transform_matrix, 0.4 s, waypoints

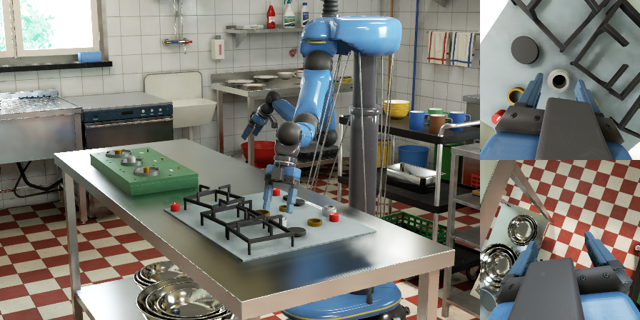R 396 -368 35, 51 -25 -82, -43 -90 0, 94. L 200 911 64, 13 31 -94, 92 -40 0, 65. Base. Camera 112 2808 650, 10 -97 -23, -99 -10 -1
right matrix: 0.744 -0.433 0.509 0.396 -0.357 -0.901 -0.246 -0.368 0.566 0.001 -0.825 0.035; gripper: 0.094
left matrix: 0.380 0.915 0.133 0.200 0.860 -0.403 0.314 0.911 0.341 -0.005 -0.940 0.064; gripper: 0.065
base: 0.000 0.000 0.000

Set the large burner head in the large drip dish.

right matrix: 0.744 -0.433 0.509 0.396 -0.357 -0.901 -0.246 -0.368 0.565 0.001 -0.825 0.035
left matrix: 0.380 0.915 0.133 0.201 0.860 -0.403 0.314 0.911 0.341 -0.005 -0.940 0.029
